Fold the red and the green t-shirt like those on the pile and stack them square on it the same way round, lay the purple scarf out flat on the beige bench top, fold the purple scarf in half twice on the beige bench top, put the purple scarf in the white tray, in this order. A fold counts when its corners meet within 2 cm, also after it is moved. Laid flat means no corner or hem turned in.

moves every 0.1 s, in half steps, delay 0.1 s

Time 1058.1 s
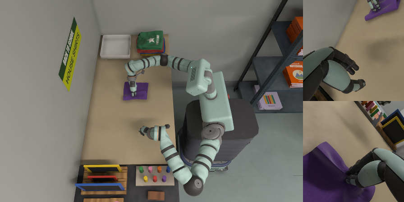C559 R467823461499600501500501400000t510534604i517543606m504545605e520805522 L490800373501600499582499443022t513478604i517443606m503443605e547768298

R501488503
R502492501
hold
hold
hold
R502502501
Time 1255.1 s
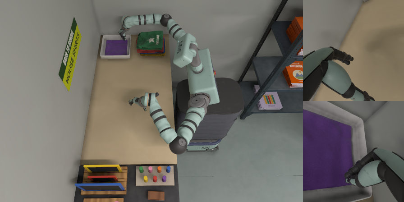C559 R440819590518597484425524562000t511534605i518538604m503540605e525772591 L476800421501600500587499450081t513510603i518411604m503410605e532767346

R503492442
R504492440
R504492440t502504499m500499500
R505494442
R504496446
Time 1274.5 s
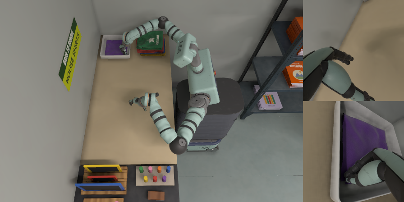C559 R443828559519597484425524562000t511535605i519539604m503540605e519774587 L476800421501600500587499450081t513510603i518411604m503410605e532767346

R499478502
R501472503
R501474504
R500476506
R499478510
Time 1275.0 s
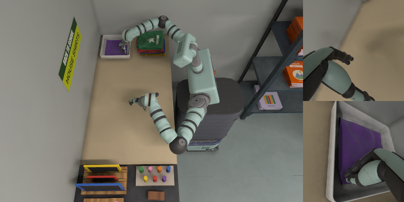C559 R442823559518597484425524562000t511535605i519539604m503540605e520773587 L476800421501600500587499450081t513510603i518411604m503410605e532767346

R497480516t502501500i499502501m500502500
R498480518
R500482519t501501500i499502501
R501486517t501504499i500499500m500499500
R499490515i499498499m500499499
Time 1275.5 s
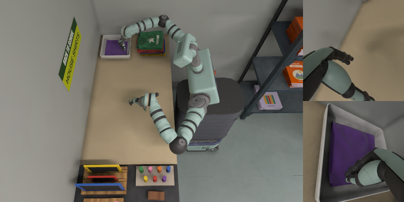C559 R441818564519597484425525562000t512535605i518542606m503542605e520771587 L476800421501600500587499450081t513510603i518411604m503410605e532767346

hold
R502496501
Rt502504499i500497499
Rt501504498i500497499
hold
Ri500498499
Rt501504499i500497499m500498500
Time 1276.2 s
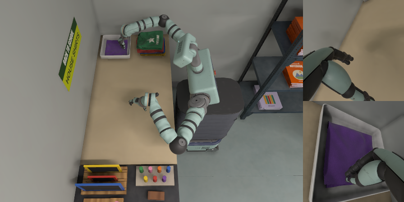C559 R441817566518597484425524562000t511536604i518542605m503542605e521771587 L476800421501600500587499450081t513510603i518411604m503410605e532767346

hold
Ri500498499
hold
Rt501503499
hold
Rt501504499
hold
hold
Rt501503499
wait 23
R504498495
R506500489
R506504483
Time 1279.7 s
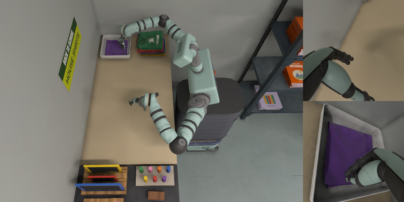C559 R441818565518597484425524562000t511536604i519542605m503541606e521771587 L476800421501600500587499450081t513510603i518411604m503410605e532767346

R506506481
R508508484
R508510484
R505510487
R503512491
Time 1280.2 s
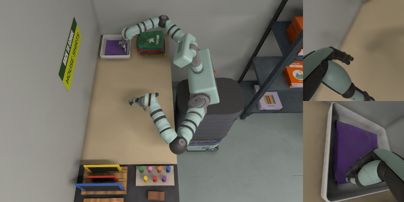C559 R443820560518597484425524562000t511536604i519542605m503541606e520772587 L476800421501600500587499450081t513510603i518411604m503410605e532767346

R504514493
R504514493
R504516495
R503516497
R503512499
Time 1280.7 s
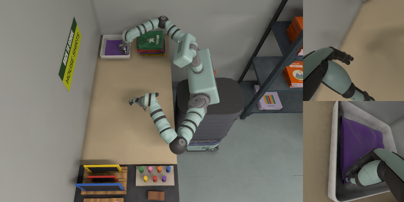C559 R443826559519597484425524562000t511536604i519542605m503541606e519774587 L476800421501600500587499450081t513510603i518411604m503410605e532767346

R503508499t501504499i499494498m501497499
Rt501507497i499492497m501496498
hold
Rt502508497
Rt502508498i498494498m500497499
hold
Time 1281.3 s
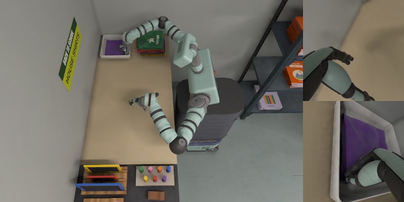C559 R443827558519597484425524562000t511536604i519540604m504540605e519775587 L476800421501600500587499450081t513510603i518411604m503410605e532767346

R502498501
hold
R503498499
R503500499
hold
hold
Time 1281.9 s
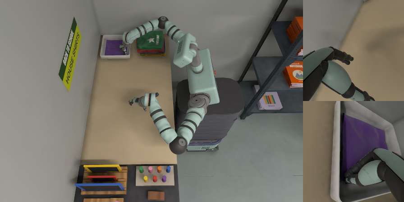C559 R443828558518597484425524562000t511535605i518539605m504540605e519775587 L476800421501600500587499450081t513510603i518411604m503410605e532767346

hold
R503500499
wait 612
R502492501
R501484503
R499478504
R499474504
R500472506
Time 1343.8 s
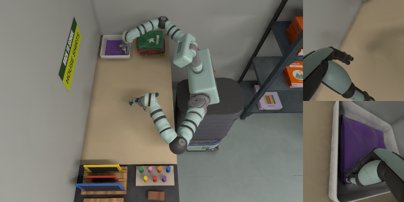C559 R443826559519597484425525562000t511535605i518539605m504540606e519774587 L476800421501600500587499450081t513510603i518411604m503410605e532767346

R499474508
R499478510
R497478514t502502500i500502501m500502500
R498478518t501501500
R499482521i500502501
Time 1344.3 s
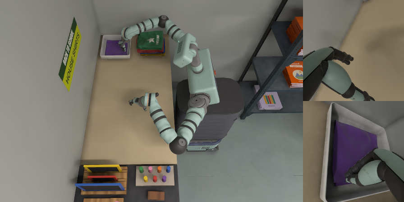C559 R442820562518597484426524562000t511535605i518540605m504540606e520772587 L476800421501600500587499450081t513510603i518411604m503410605e532767346

R499486516t501502499
R500490513m500499499
R502494507t501502499i500499499
Rt501503499i500498499
Rt501505498i500497499m500498499
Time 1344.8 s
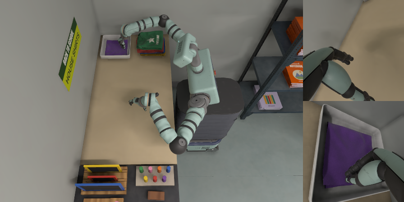C559 R441817566519597484425525562000t511535605i518542606m504542605e521771587 L476800421501600500587499450081t513510603i518411604m503410605e532767346

Ri499497499
Rt502505499
Rt501504499i500497499
hold
Ri500498499
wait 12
Rt501503498
hold
hold
hold
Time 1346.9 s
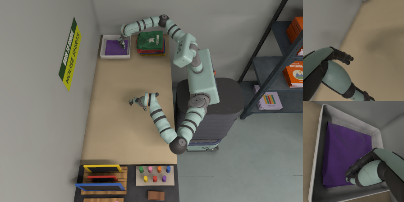C559 R441817566518597484425524562000t511536604i518542605m503542605e521771587 L476800421501600500587499450081t513510603i518411604m503410605e532767346

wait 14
R499498497502500505500
R498502495507500511500t500499500i501502501m500503500
R497506490512498515500t500489501i501512502m500509501
R497506490515498518500t500481501i502519501m500517502
R499508491516500520500t500481500i500518500m500518500
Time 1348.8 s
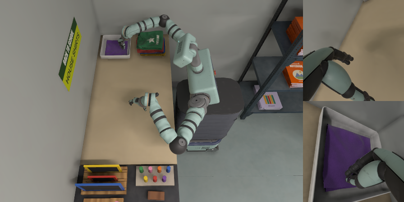C559 R440818565510599491423514563003t511531604i519548607m503546605e522772588 L476800421501600500587499450081t513510603i518411604m503410605e532767346

R501508490515500518500t501487500i499513499m500512499
R501510490511500512500i499506499m500507499
R501510492t501498500i499502499
R503510492
R504510493t500501500i499499500
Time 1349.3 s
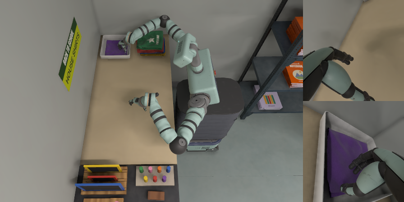C559 R439821563499600501423499563035t512515604i518563606m503562605e522773588 L476800421501600500587499450081t513510603i518411604m503410605e532767346

R506508494
R506504496
hold
hold
hold
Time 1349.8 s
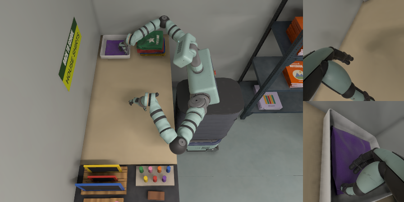C559 R440824562499600500423499563034t512516604i518562606m503562605e522774588 L476800421501600500587499450081t513510603i518411604m503410605e532767346

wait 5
R502500501
R502504501
R503506499502500501500
R503508499
R502508501
R502508501
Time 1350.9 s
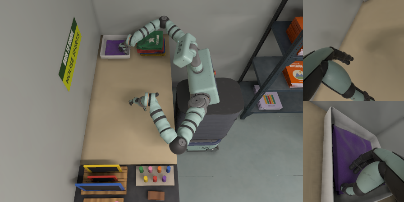C559 R440826562499600501423498563034t512516604i518562606m503562605e521775588 L476800421501600500587499450081t513510603i518411604m503410605e532767346

R503506499
R503502499
R502500501
hold
hold
Rt501499500
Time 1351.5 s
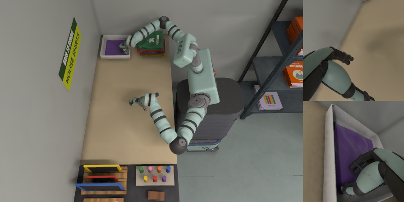C559 R440828562499600501423499563034t512516604i518562606m503562605e521776588 L476800421501600500587499450081t513510603i518411604m503410605e532767346

hold
R503500499501502503500
hold
R502500501500500500500
Rt501499501
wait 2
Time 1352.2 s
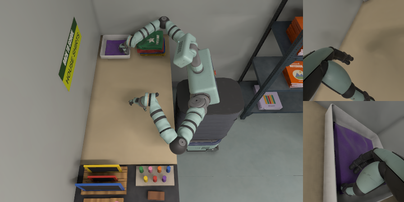C559 R440828562499600501423498564034t513516605i518562606m503562605e521776588 L476800421501600500587499450081t513510603i518411604m503410605e532767346

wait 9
Rt501499500
hold
hold
hold
hold
Rt501498500
hold
hold
hold
hold
hold
hold
hold
Rt501499500
hold
hold
hold
hold
hold
hold
R501502498497500497500
R500502500496500494500
hold
R503504499499500497500t500499501
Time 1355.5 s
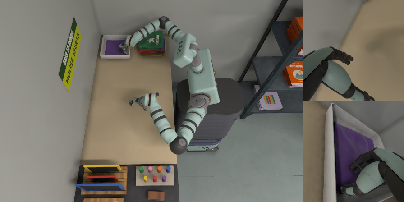C559 R440828562501600499423501564034t513516604i517562606m503562605e521776588 L476800421501600500587499450081t513510603i518411604m503410605e532767346

Ri500501500
Rm500501500
hold
Ri501500500
R502502501t499500500
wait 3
Rt500500499
hold
Ri500501500
hold
Ri500499500m500500501
R500502500t500506500i500496500m500496500
R499502502t500510500m500495500
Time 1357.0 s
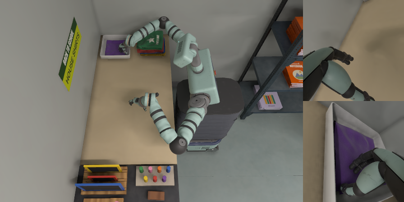C559 R440828562501600499423502564034t513516604i518563605m503563605e521776588 L476800421501600500587499450081t513510603i518411604m503410605e532767346

R497502503t500506500i500496500m500495500
R497502503i500496500m500495500
R497502503t500503500i500496500m500495500
R497504503i500496500
R499502504i500498500m500499500
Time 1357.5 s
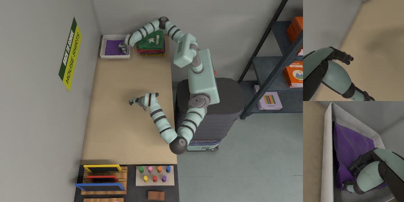C559 R438828563502600499423502564022t513522604i518556605m503556605e520776588 L476800421501600500587499450081t513510603i518411604m503410605e532767346

Rt501512497i500494498m500497499
Rt502519494i499489497m500494498
Rt502517494
Rt501510497i500494499
R503500499t500502500i500498500m500498500
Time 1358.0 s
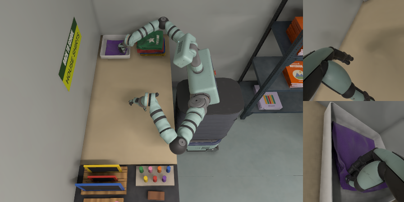C559 R438828563502600499423502564000t514535601i517547603m503549603e520776588 L476800421501600500587499450081t513510603i518411604m503410605e532767346

Rt500499501i500500501m500500501
Rt499498501i500501501
Rt499496502
Rm500500501
Rt500496501i500502501
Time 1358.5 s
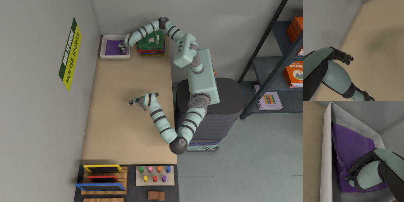C559 R438828563502600499423502564002t513534603i517547604m503549604e520776588 L476800421501600500587499450081t513510603i518411604m503410605e532767346

hold
Rt500497501
hold
Rt499497502
Rt499497501
hold
hold
Ri501502501
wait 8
R503498499
R505498498t500496501i500503501m500502501
Rt500493501i500506501m500506501
R505498498t500490501i500509500m500508500
Rt500491501i500509500m500508500
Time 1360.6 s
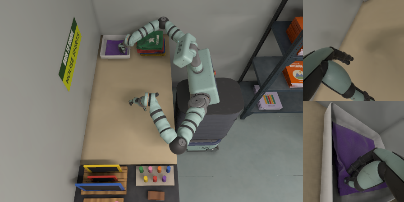C559 R438828563502600499423502564007t513530604i518550605m503550605e520776588 L476800421501600500587499450081t513510603i518411604m503410605e532767346

Rt500492500i500508500m500507500
R502498501t500494500m500503500
Rt500495500i500504500
hold
hold
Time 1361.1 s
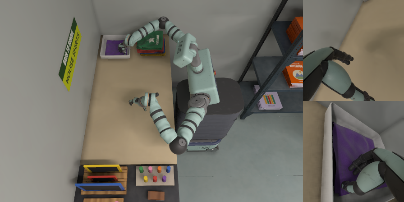C559 R438828563502600499423502564027t513519604i518559605m503558605e520776588 L476800421501600500587499450081t513510603i518411604m503410605e532767346

R502492501t500503500i500499500
R502486501498500499500t500509498i500495499m500498499
R502480501496500499500t501515497i500491499m500496499
R502474501497500497500t501515496i500491498m500495499
R502474501495500496500t500495501i500502501m500501501
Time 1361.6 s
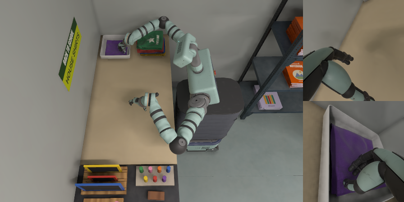C559 R439825563503600497423504564014t513529602i518554604m503556604e521775588 L476800421501600500587499450081t513510603i518411604m503410605e532767346

R501476503494500494500
R504476508492500491500
R506478508491500489500
R507478511490500486500t500498501
R508480513490500486500
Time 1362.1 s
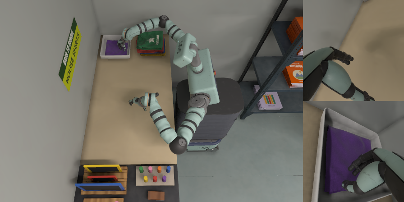C559 R439819564511599490424515563023t513522604i518558605m503557605e520773587 L476800421501600500587499450081t513510603i518411604m503410605e532767346

R509484511491500490500
R506486506494500494500
hold
hold
hold
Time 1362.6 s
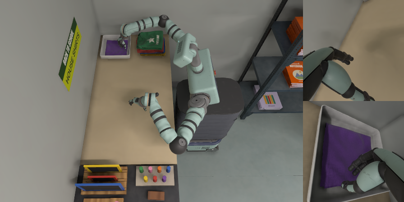C559 R441816566518597484425524562024t513521605i518558605m503557605e520772587 L476800421501600500587499450081t513510603i518411604m503410605e532767346

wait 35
R504496501
R507490511500504500500t500495500i500505500m500505500
R510482520502510501500
R514478528501516503500
R516476533501518503500m500502500
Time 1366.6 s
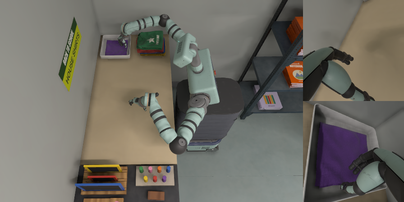C559 R442814569517597484429523566031t513517605i518562605m503561605e521771588 L476800421501600500587499450081t513510603i518411604m503410605e532767346

R515478537504518501500
R517482537504518501500
R517488537503520503500
R516494539504522501500
R516496539502522501500
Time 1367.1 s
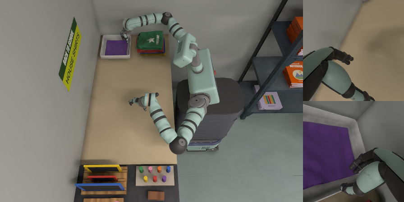C559 R445810580512598484441520579034t513516605i518563605m503563605e526768590 L476800421501600500587499450081t513510603i518411604m503410605e532767346

R516496541502522501500
R516496541504522501500
R516496539504522501500
R513496530504518501500
R510498520502512501500
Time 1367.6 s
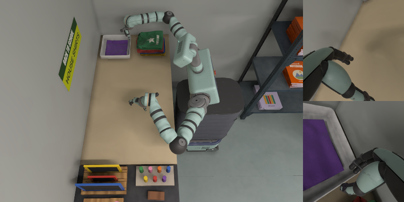C559 R449810591508598484459518590034t513516605i518563605m503563605e530768592 L476800421501600500587499450081t513510603i518411604m503410605e532767346

R505498510
hold
R503496499
hold
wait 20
R498500495504506501500
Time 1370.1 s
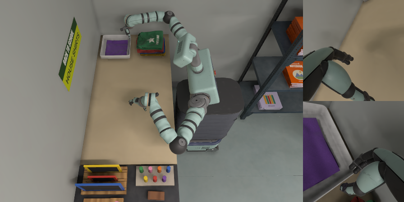C559 R450811593507598484462518591034t513516605i518563605m503563605e530768593 L476800421501600500587499450081t513510603i518411604m503410605e532767346

R490504492506512502500
R485510489508518503500
R485512489511522504500
R487514489511522504500
R489516490511522504500
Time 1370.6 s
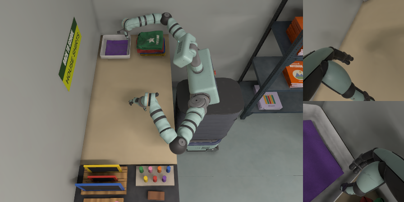C559 R446814591503599490476510597034t513516605i518563605m503563605e525769590 L476800421501600500587499450081t513510603i518411604m503410605e532767346

R492516493512522502500
R495516496510520501500
R497520497508512503500
R498520499504506501500
R499520502
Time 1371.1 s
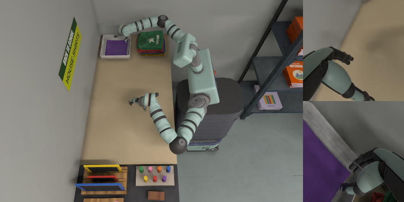C559 R443820590500600499492501600034t513516605i518563605m503563605e519771586 L476800421501600500587499450081t513510603i518411604m503410605e532767346

R501522503
R502522501
R503520499
R503516499
R503510499
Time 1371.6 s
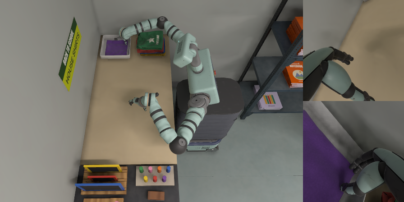C559 R443826591500600499493501600034t513516605i518563605m503563605e518774586 L476800421501600500587499450081t513510603i518411604m503410605e532767346

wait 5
R503500499
hold
hold
hold
R502500501t500499500
hold
hold
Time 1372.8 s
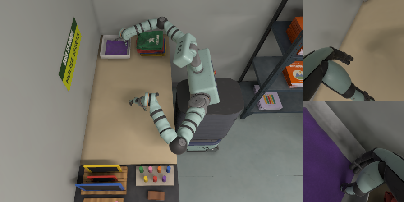C559 R443828591500600499493501600034t513516605i518563605m503562605e518775586 L476800421501600500587499450081t513510603i518411604m503410605e532767346

hold
Rt500504500i500497500m500496500
R501500503t500505500i500496500m500495500
R502500505t500505500i500496500
R502500505t500505500i500496500m500496500
R502500505t500503500i500499500m500499500
R502502507t501510498i500494499m500497499
R502500507t502518495i500489497m500494498
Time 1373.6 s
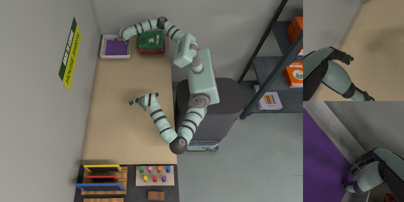C559 R443828592500600499493501600024t513521605i518558605m503557605e518775586 L476800421501600500587499450081t513510603i518411604m503410605e532767346

Rt502519494i500489497m500494498
R502500501t501512496m500495499
R503500499t500502499i500498500
Rt499497502i500501501m500500501
Rt499495502i500502501
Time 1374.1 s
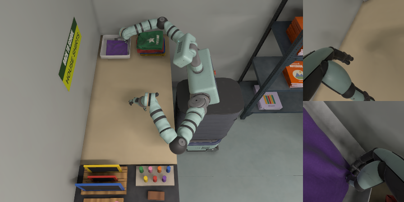C559 R443828592500600499493501600001t514536601i518548603m503551603e518775586 L476800421501600500587499450081t513510603i518411604m503410605e532767346

Rt499494502i500503501m500501501
Rt499495502
Ri500503502
Rt500496501m500501501
Rt500496501
Rt500497501m500500501
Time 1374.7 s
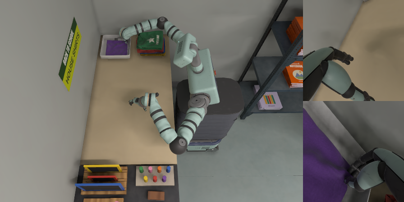C559 R443828592500600499493501600008t513530603i518550604m503551604e518775586 L476800421501600500587499450081t513510603i518411604m503410605e532767346

hold
Rt500498501
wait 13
R502498501
R501498503t500496501i500504501m500502501
R501498503t500493500i500507500m500506500
R503496503t500491500i500509500m500508500
Rt500492500i500508500m500508500
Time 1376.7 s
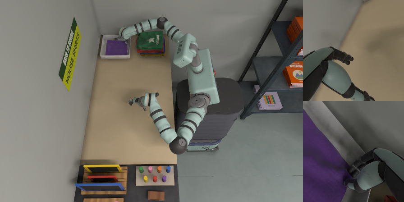C559 R443828593500600499493501600015t513526604i518554605m503554605e518775586 L476800421501600500587499450081t513510603i518411604m503410605e532767346

Rt500493500
Rt500496500m500502500
hold
Rt500499500
Rt500501500
hold
R503490499t500505500i500498500m500498500
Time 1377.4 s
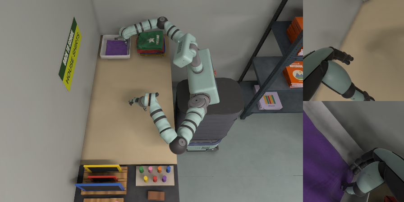C559 R443828593500600499493501600029t513518604i518560605m503560605e518775586 L476800421501600500587499450081t513510603i518411604m503410605e532767346

R503480499497498501500t501509498i500495499m500497499
R503472499496496501500t500499500i500500501m500501500
R503466499496496501500m500501500
R503464499496494501500i500503501
R503464497496492499500t500498501
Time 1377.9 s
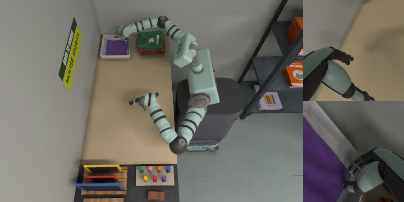C559 R443823593500600496491504599025t513521604i518559606m503559605e520773587 L476800421501600500587499450081t513510603i518411604m503410605e532767346

R508466496496488499500
R510466495496484499500
R513466492496482499500
R518468491496482501500
R518468489496482501500
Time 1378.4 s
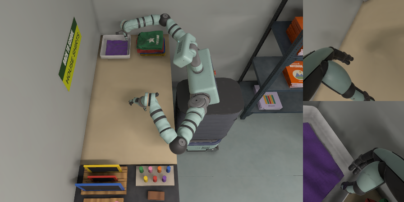C559 R445814592502600493478508597028t513519605i518560606m503559605e523770589 L476800421501600500587499450081t513510603i518411604m503410605e532767346

R518468489496482499500
R518470489496482499500
R517470489496480499500
R517470489499480497500
R515472486498482499500
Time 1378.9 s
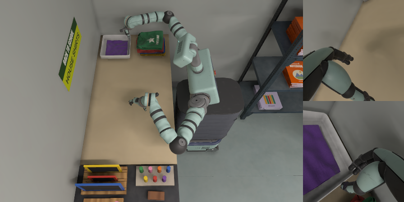C559 R449806589504599490461511591028t513519605i518560606m503559605e530767592 L476800421501600500587499450081t513510603i518411604m503410605e532767346

R515476488498486499500
R511482491498488499500
R506488494
hold
hold
